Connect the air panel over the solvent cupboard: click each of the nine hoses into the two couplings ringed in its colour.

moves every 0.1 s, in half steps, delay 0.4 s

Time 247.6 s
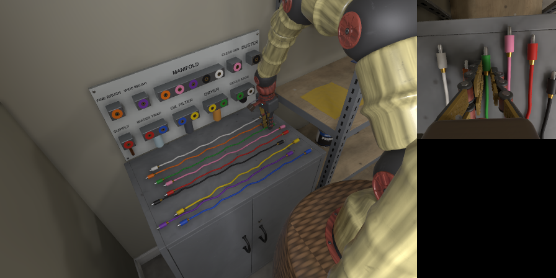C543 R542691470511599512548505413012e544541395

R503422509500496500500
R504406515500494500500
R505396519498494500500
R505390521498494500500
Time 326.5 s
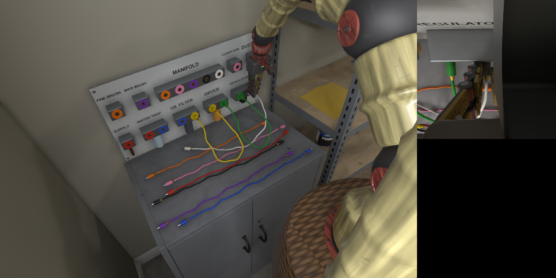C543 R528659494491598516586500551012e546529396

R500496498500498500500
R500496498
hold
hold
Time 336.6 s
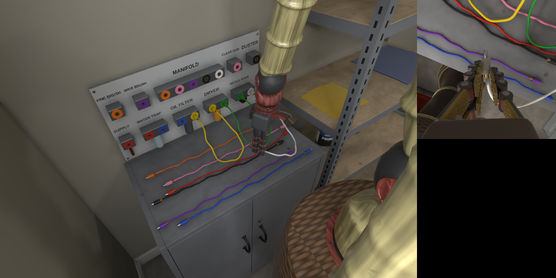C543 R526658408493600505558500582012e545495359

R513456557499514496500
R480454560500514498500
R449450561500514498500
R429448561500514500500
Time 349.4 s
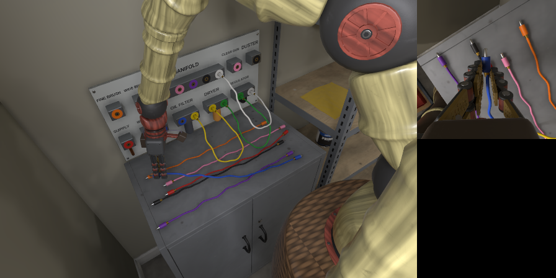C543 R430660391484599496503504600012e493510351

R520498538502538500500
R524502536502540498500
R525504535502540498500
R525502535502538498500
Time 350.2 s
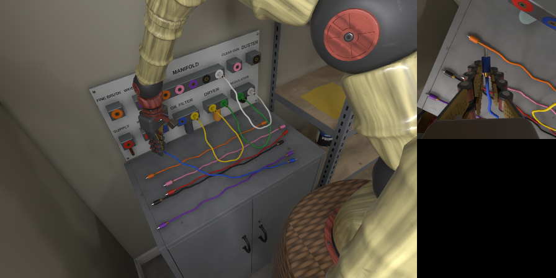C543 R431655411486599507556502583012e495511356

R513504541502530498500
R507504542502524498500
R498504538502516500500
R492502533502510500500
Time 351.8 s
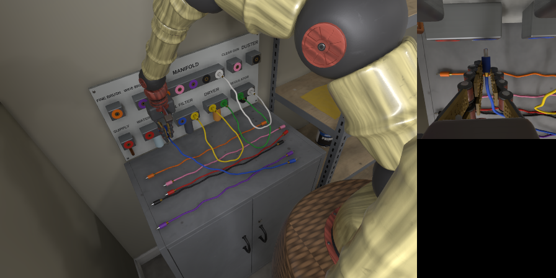C543 R434659432492599514587500550012e494520365

R486488526506502503500
R481486531509502506500
R480484533509500506500
R478484537
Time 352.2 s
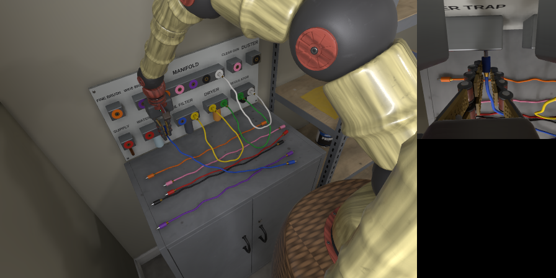C543 R432659435492599513587500550012e493523367

R475482540511500508500
hold
R481484531
R491486519507500505500
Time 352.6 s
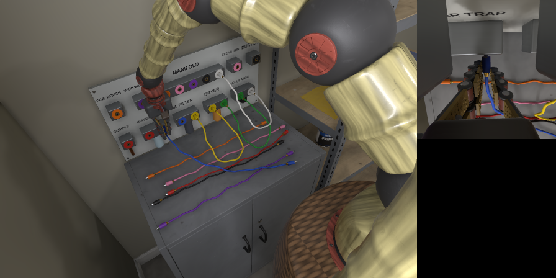C543 R431659436492599514587500550012e492525368

R497490508503500505500
R502492500502500502500
R507494495500500502500
R507494493
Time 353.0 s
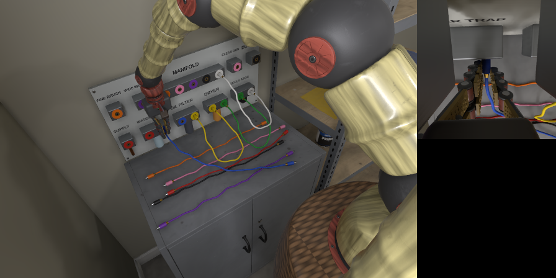C543 R430659438492599515587500549012e492526368

hold
hold
R505496497500500500511
R502496498
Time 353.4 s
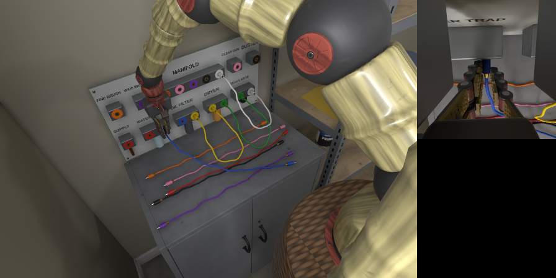C543 R430659438491599514587501550012e493524368

hold
hold
hold
hold
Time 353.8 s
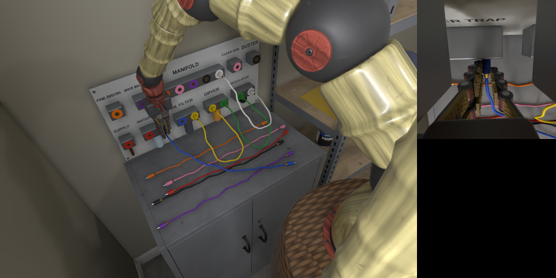C543 R430659438491599514587501550012e493524368

R504490499
R505482495
R508470489
R513462484
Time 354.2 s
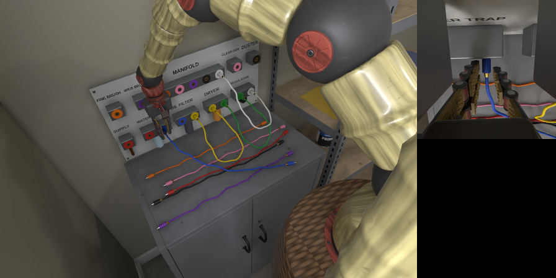C543 R430659437491599514587501550024e493524368

R518468487500504500500
R526482492500510500500
R544494491500518500500
R560496490500524500500
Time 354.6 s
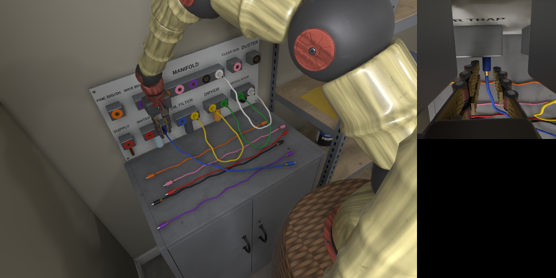C543 R431656436491599514587501550023e494520366

R578498485500532502500
R588500482500536502500
R594506481500538500500
R590510483500540500500
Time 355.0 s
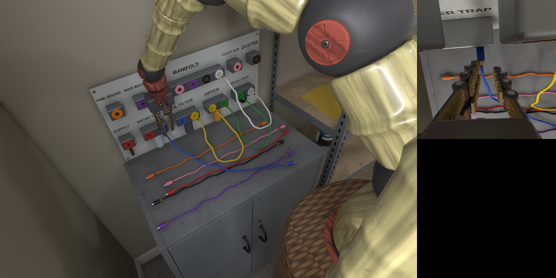C543 R437653434492599515591501541023e498515364

R590514483500540500500
R590514483498538500500
R592512483498538500500
R590512483500540500500
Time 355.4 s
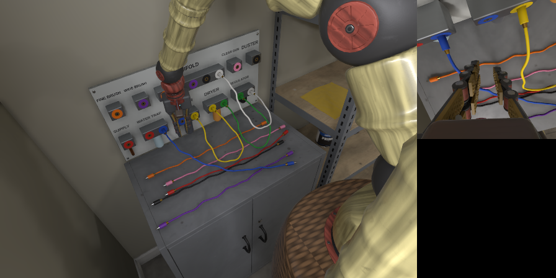C543 R455654431495598517599502516023e506509363

R592514481500540498500
R590514481500538500500
R590512481500538500500
R592512483500540500500
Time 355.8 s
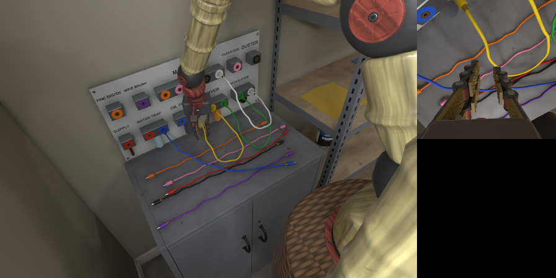C543 R474658428499599516599503487023e513506363

R592512483500540498500
R590514483502538500500
R590514481502538500500
R590514481500538500500
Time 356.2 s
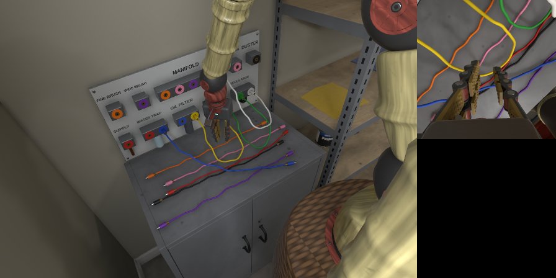C543 R493661424503599516592503460023e521504363

R590512483500540498500
R590514483500540498500
R590512483500538500500
R590514481500538500500e540510513
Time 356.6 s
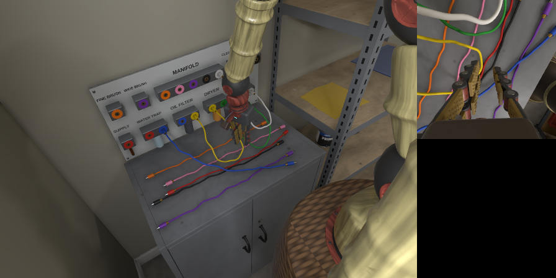C543 R512665420507599515576504436023e529504364

R590512481502538498500e541510511
R590514483502538498500
R584518484500536498500
R578522485500534500500
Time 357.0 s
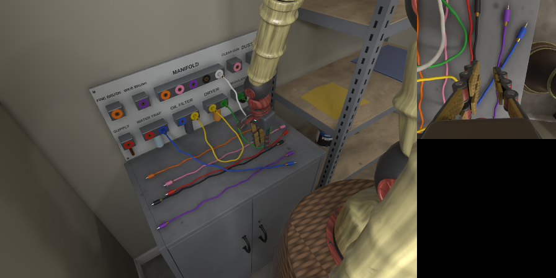C543 R530668417511599512555504416023e538506365

R560526490502526498500
R543526495502518498500
R525522496
R511516498500504500500
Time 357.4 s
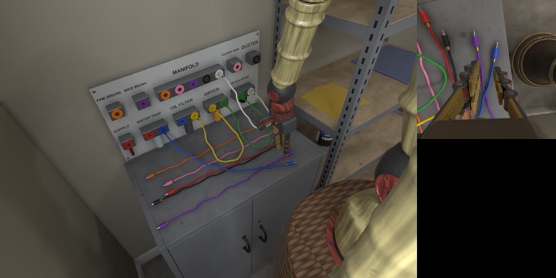C543 R549673413514599509530505405023e548508366

R502510498
hold
hold
hold
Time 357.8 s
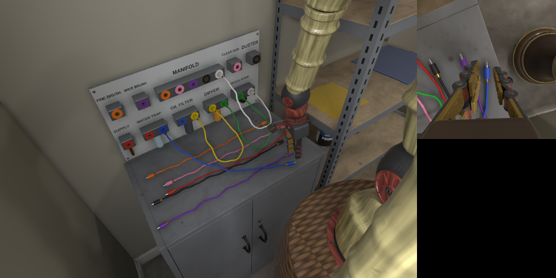C543 R557678412514599508519505402023e551512367

hold
hold
R498498498
hold
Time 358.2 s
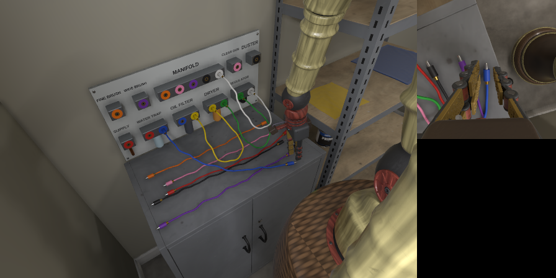C543 R557679412515599508519505402023e551514368

hold
hold
R490506496
R480516497
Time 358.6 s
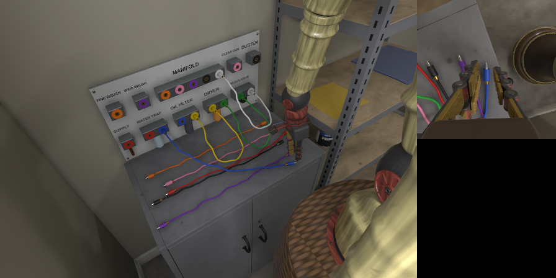C543 R557679412515599508519505402023e551514368

R468530495500502498500
R464538496
R472540495502502500500
R486534498
R497526495
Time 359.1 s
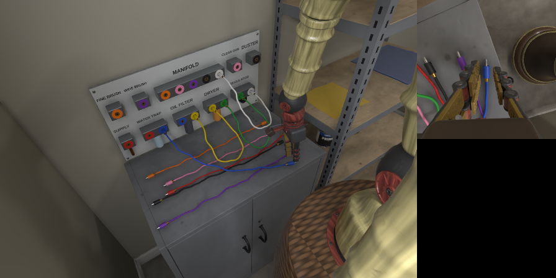C543 R553683412515599508518505402023e548517369

R500514498
R502506498
R503506496500500500490
R503506496498500500490
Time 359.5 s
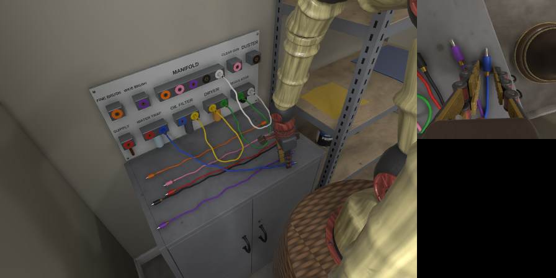C543 R549691412515598508517505402023e545525370

R503506496498500500490
hold
R503506496500500498490
R504504490498500498484
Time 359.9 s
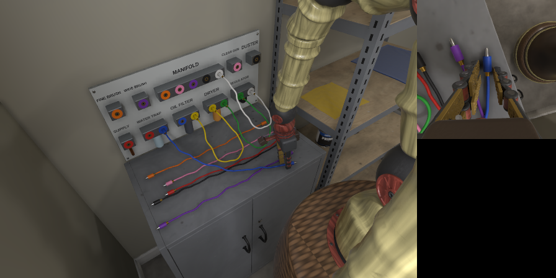C543 R549691412515599508517506402023e545525370

hold
R504504490498500500500
hold
hold
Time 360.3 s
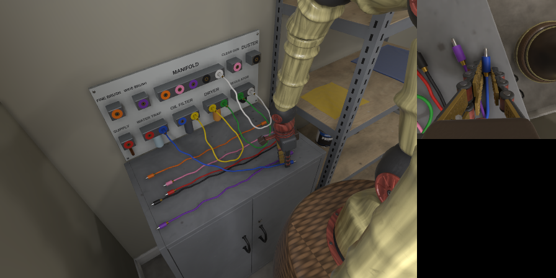C543 R549691413515599509517506402014e545525370

hold
hold
R504502490
R502498490
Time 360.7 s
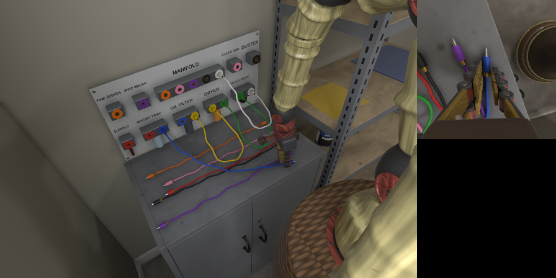C543 R549691413514599509517506402013e545525370

R499488492498498498500
R492478497498494498500
R481468503500488500500
R471466505500482500500
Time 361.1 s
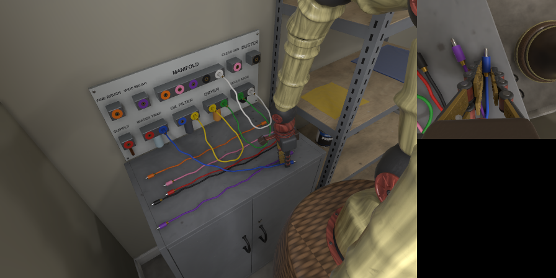C543 R549691412514599509517506402013e545525370

R458466507498474500500
R448466510498468500500
R441470511498464502500
R439472512498462502500
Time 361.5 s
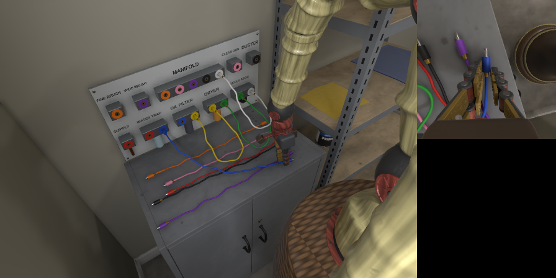C543 R546687412515598509523505403013e544522369

R437472512500460500500
R437472512500460500500
R438472510498460502500
R437474512498460502500
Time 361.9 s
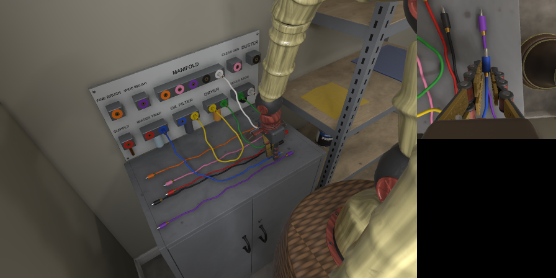C543 R534681415513599511545504411013e538516368

R437474514500460500500
R439474512500462500500
R440472510498462500500
R438472510498460500500
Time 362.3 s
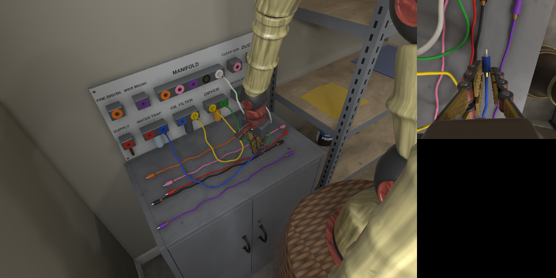C543 R519675418509599514572503431013e530511367

R437472512500460500500
R439472512500460502500
R439472512498460502500
R439472512498462500500
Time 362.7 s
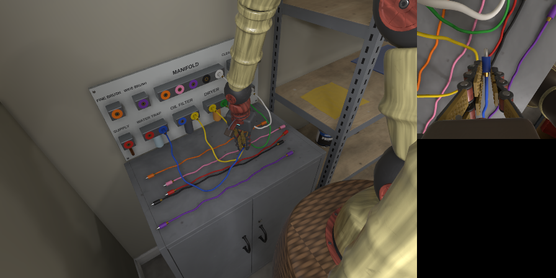C543 R507670421506599516587502451013e525509367

R437474512500462500500
R437474512500460500500
R439474512500460500500
R439474516500460500500
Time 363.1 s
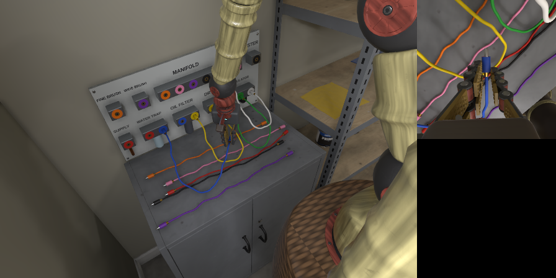C543 R493665424502599516598502478013e519506366

R440478518500460500500
R440482518500460500500
R440486522500462502500
R443494523500464502500
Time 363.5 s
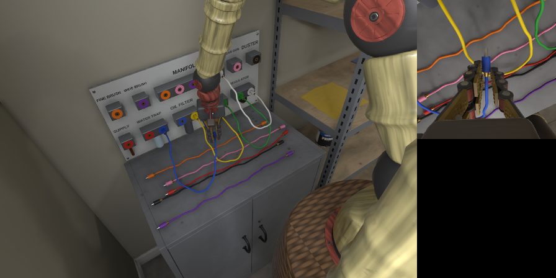C543 R477659427498599516599501510013e513505365

R446498530500468502500
R452502533500476500500
R462502534502484500500
R473504530502490500500
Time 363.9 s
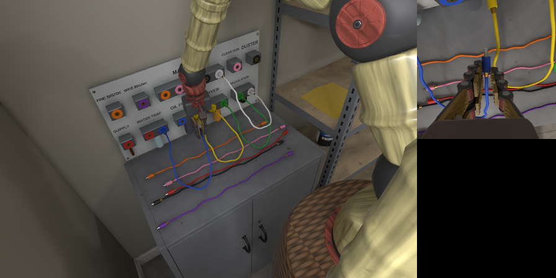C543 R464657432494599515593500538013e509508366

R484500522502494502500
R491498515
R499498508
hold
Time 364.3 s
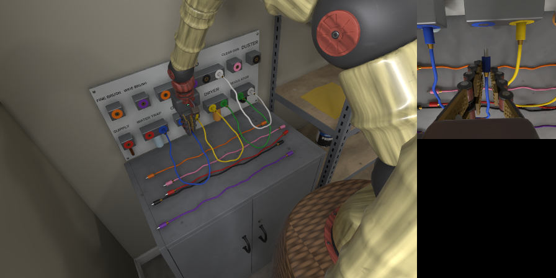C543 R455659439492599514587500550013e505514370

hold
hold
hold
hold
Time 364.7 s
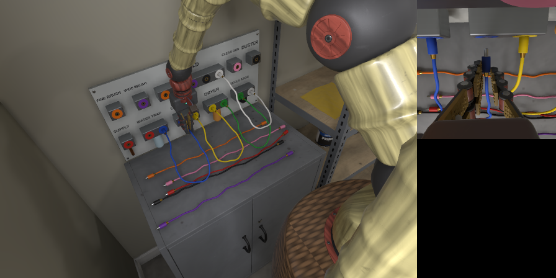C543 R454659441491599514586500551013e504516371

R506494499
hold
Re490508512
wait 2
R499498504
R496498510
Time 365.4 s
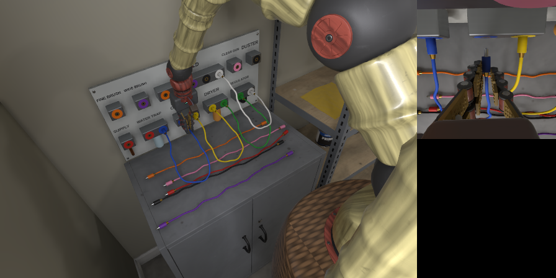C543 R454659442491599514586500551013e504515371

R493498517
R490496521
R490496521500498500500
R491494517
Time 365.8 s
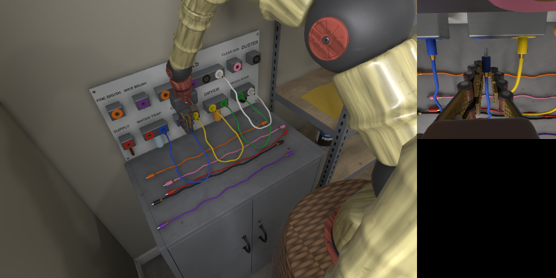C543 R454659442491599514586500551013e504515372

R491492519504500503500
R488490524506500503500
R485488528507500505500
R482486534
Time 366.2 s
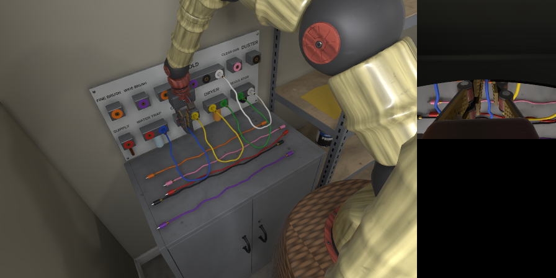C543 R451659446492599513586500552013e503519374

R480484537509500506500
R480484537
R480484533511500506500
R481484531
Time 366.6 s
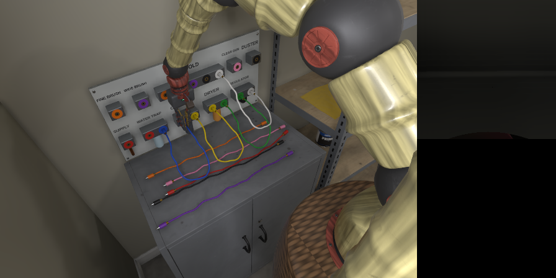C543 R450659448492599513586500551013e502522375

R489490518507500505500
R497492508503500505500
R502494498502500502500
R505496493500500502500
